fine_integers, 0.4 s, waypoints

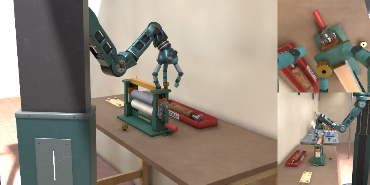R 381 -355 240, 0 0 -100, 39 92 0, 75, tips 0 -46 152, 40 23 153, -39 23 153. Base. Camera -1183 -336 574, 97 7 -24, 7 -100 1
38089,-35515,23956,-6233,-30773,60,7532,0,-4621,15237,4004,2312,15253,-3935,2272,15272,0,0,0

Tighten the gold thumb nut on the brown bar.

35859,-37270,23941,-6196,-30750,43,7575,0,-4648,15241,4034,2336,15257,-3960,2305,15276,19,0,1
